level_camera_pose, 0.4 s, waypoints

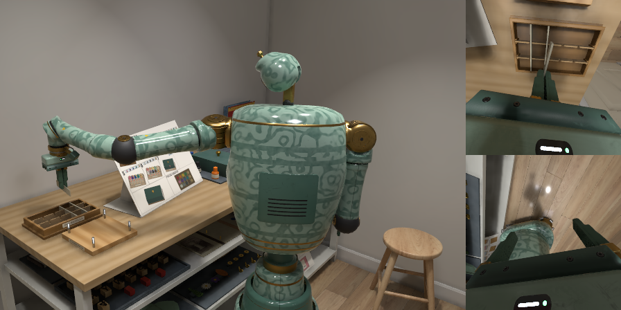R 424 917 1650, 0 100 0, 100 0 -6, 110. L -597 603 1396, -2 100 3, -73 1 -68, 2. Base. Camera 1573, 1 32 95, 100 -2 0
R606729663500600500600500494110 L351651599498600503427501432002 B500500500

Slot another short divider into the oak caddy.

L348662586500600500437500422000
